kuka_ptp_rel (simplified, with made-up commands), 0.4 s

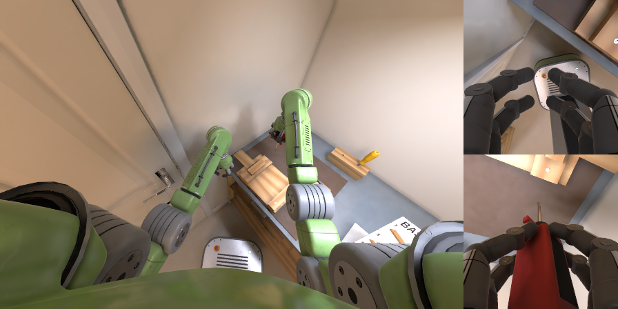R joints -5 -3 82 36 38 -125 -20, 599 -179 227, 25 -7 -97, 39 92 4, 10, tips 20 -10 143, 18 16 145, -18 25 146, -18 -21 145. L joints -17 -34 96 37 42 -123 135, 445 86 119, 0 0 -100, -25 -97 0, 14, tips 18 15 147, 18 -15 147, -18 -15 147, -18 15 147. Torso joints 809. Base. Camera 105 5 793, 55 5 -84, 10 -100 0

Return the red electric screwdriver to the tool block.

R: PTP_REL {A1 9.39, A2 0.87, A3 0.21, A4 -1.66, A5 -2.43, A6 1.05, A7 6.26}
R: GRIP(0.0)
L: PTP_REL {A1 -0.04, A2 0.20, A3 -0.09, A4 -0.13, A5 -0.01, A6 -0.01, A7 0.04}
L: GRIP(14.1)
